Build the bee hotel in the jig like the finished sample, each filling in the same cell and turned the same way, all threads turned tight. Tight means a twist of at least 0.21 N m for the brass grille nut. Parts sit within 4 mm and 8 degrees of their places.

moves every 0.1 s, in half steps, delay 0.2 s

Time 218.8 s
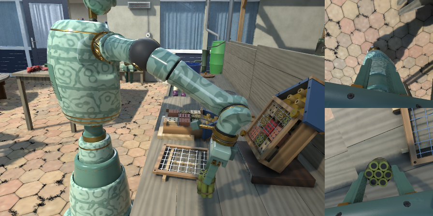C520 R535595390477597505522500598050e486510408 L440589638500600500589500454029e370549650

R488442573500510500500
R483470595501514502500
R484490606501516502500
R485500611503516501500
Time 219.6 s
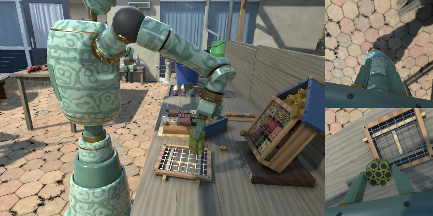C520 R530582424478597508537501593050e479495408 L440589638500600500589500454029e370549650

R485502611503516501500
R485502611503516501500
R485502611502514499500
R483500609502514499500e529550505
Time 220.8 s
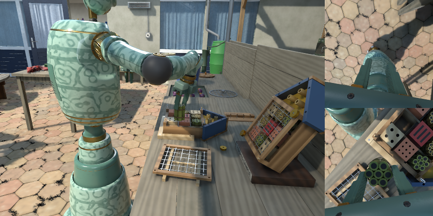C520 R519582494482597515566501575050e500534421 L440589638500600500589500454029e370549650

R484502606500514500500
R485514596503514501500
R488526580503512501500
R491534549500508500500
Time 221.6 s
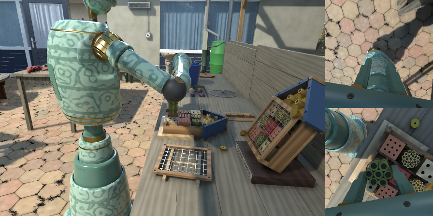C520 R515589526484597518576501565050e511551447 L440589638500600500589500454029e370549650

hold
hold
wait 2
R501498497
hold
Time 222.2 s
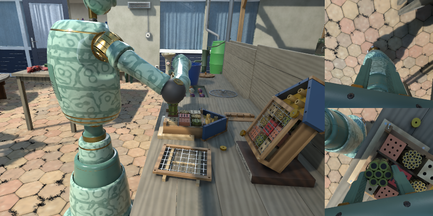C520 R515590526484597518576500565050e511551446 L440589638500600500589500454029e370549650

hold
hold
R499502498503500501500
R499504498
R499514498
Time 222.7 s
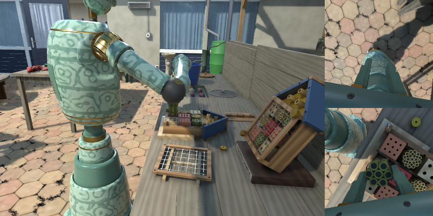C520 R515590526484597519576500565050e510551446 L440589638500600500589500454029e370549650

R500524500
R500530500
R499530498
R497524499
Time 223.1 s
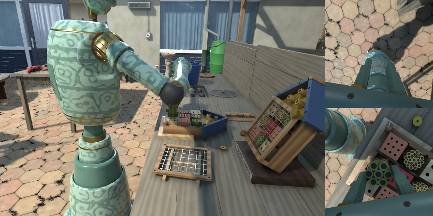C520 R515596526484597519576500565050e508554445 L440589638500600500589500454029e370549650

R497522499
R500526500
R500532500
R500538500
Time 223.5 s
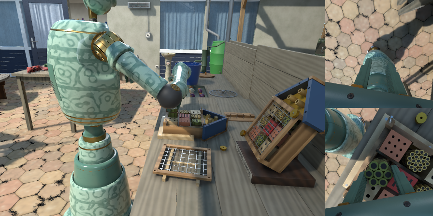C520 R515601526484597519576500565050e507557445 L440589638500600500589500454029e370549650

R499540498
R499530498
R500520500
R500510500
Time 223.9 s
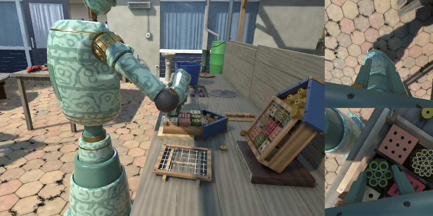C520 R515608526484597519576500565050e504560445 L440589638500600500589500454029e370549650

hold
hold
R500500500
hold
hold
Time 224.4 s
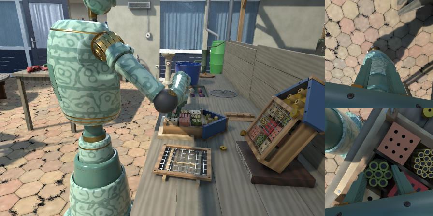C520 R515609526484597519576500565050e504561445 L440589638500600500589500454029e370549650

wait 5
R500500500500500500510
R500500500500500500505
hold
hold
hold
hold
R499494498
R499478498
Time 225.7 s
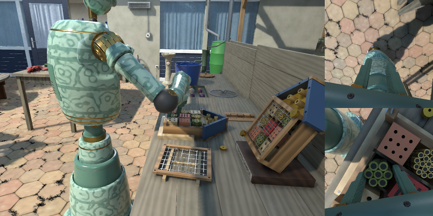C520 R515609526484597519576500565055e504561445 L440589638500600500589500454029e370549650

R498460497
R501440490499498498500
R502432474499494498500
R504454440496486498500
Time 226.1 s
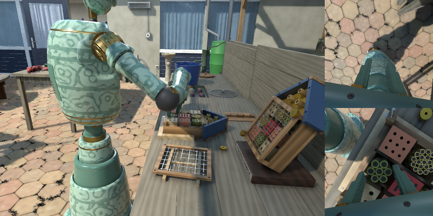C520 R515601525484597519576500565055e506557444 L440589638500600500589500454029e370549650

R507482409495480496500
R507498395494476494500
R509500394494474494495
R510500395494476494500
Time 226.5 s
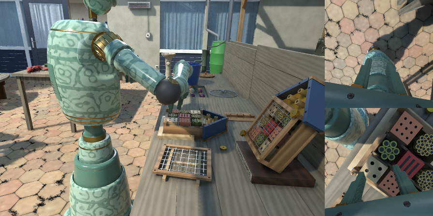C520 R516596508486598514567499575055e503546431 L440589638500600500589500454029e370549650

R510500395493476493500
R509500394493476493500
R510498395493476493500
R508498396496476493500
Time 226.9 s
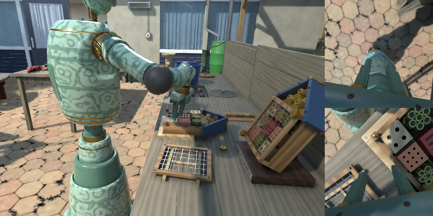C520 R519596485489599507552500585050e495529416 L440589638500600500589500454029e370549650

R510498395496474493500
R510498395494474492500
R511498397496476491500
R510500402497478492500
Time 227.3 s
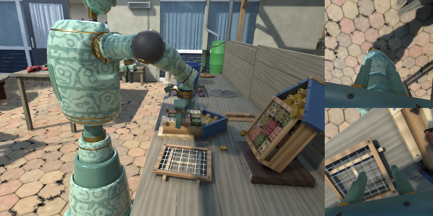C520 R521596463494600502536500593050e488504411 L440589638500600500589500454029e370549650

R509500412498480494500
R505498432498484494500
R504498455499488496500
R502500477499494498500
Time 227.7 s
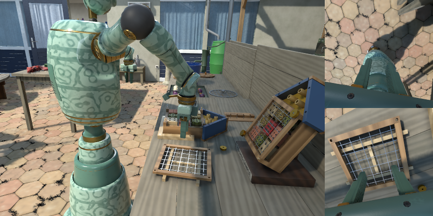C520 R523596444499600501522500598050e482492410 L440589638500600500589500454029e370549650

hold
hold
hold
hold
hold
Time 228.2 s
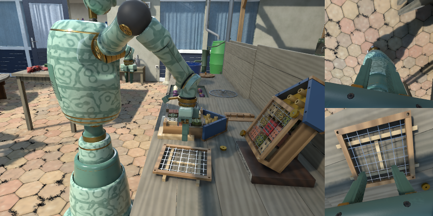C520 R523596441500600500519500598050e481491410 L440589638500600500589500454029e370549650

R499500503
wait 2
R498502501
R498520501
R500542500
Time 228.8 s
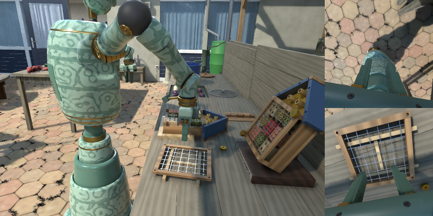C520 R523596442500600500519500598050e481491410 L440589638500600500589500454029e370549650

R502566499
R502580499
R502580499
R499574498
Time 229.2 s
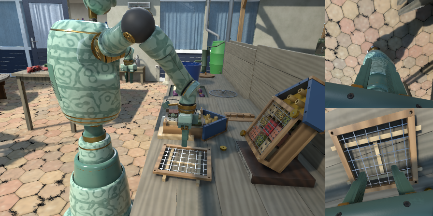C520 R523607442500600500519500598050e486501410 L440589638500600500589500454029e370549650

R500558500
R500540500
R500520500
hold
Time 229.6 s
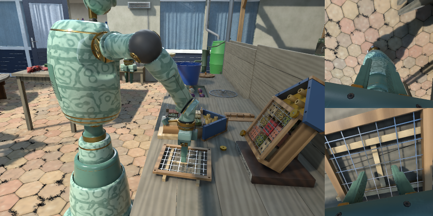C520 R524622442500600500519500598050e489512410 L440589638500600500589500454029e370549650

hold
hold
hold
hold
hold
